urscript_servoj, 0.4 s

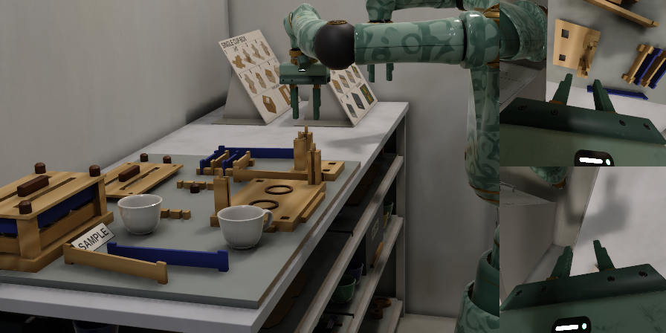R joints 130 74 -115 123 -116 109 -108, 400 -346 179, 0 0 -100, 87 50 0, 40. L joints 99 16 -85 85 127 -116 17, 519 40 151, 0 0 -100, 100 -1 0, 39. Torso joints 284. Base. Camera 97 1752 500, 30 -92 -26, -95 -30 -5
servoj([2.2624, 1.2978, -2.0047, 2.1423, -2.0267, 1.8990, -1.8892]) # right
rq_move(162) # right
servoj([1.7229, 0.2733, -1.4921, 1.4799, 2.2190, -2.0161, 0.2958]) # left
rq_move(165) # left
set_torso([0.284])
set_base([0.000, 0.000, 0.0000])

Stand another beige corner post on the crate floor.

servoj([1.6687, 0.2766, -1.4969, 1.4839, 2.1496, -1.9799, 0.2741]) # left
